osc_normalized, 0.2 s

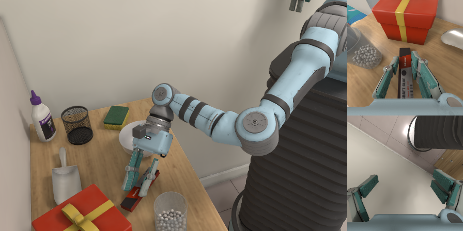R 252 -289 225, 0 0 -100, 0 100 0, 120. L 268 651 48, -16 73 -67, 99 13 -9, 31. Camera -102 968 653, 49 -61 -63, -79 -62 -1

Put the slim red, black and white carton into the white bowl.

[0.000, 0.000, 0.000, 0.000, 0.000, 0.000, -1.00, 0.090, -0.101, 0.106, -0.115, 0.058, -0.174, 0.54]
